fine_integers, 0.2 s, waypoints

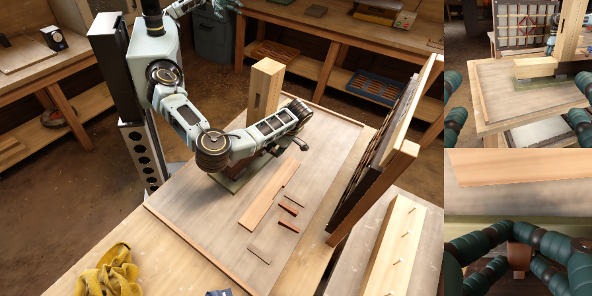R 451 -313 95, -12 17 -98, -76 -65 -2, 0, tips 19 -9 128, 19 3 125, -19 18 131, -19 -15 130. L 378 386 350, 40 -91 -13, -91 -41 3, 95, tips 19 56 131, 19 -55 131, -19 -55 131, -19 55 131. Base. Camera 170 -902 807, 8 66 -75, 99 -13 0
45077,-31322,9490,-27439,12666,2728,0,1907,-870,12776,1857,296,12537,-1857,1752,13059,-1857,-1511,13003,37835,38595,34972,16372,-10296,14058,9506,1864,5583,13066,1857,-5543,13108,-1857,-5544,13108,-1857,5541,13105,0,0,0

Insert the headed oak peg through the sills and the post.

44338,-30380,9535,-27416,12650,2800,0,1884,-406,12579,1857,-190,12328,-1857,-208,12244,-1857,252,12196,37844,38610,34962,16370,-10291,14061,9557,1863,5601,13062,1857,-5579,13100,-1857,-5595,13101,-1857,5573,13099,-3,-5,4
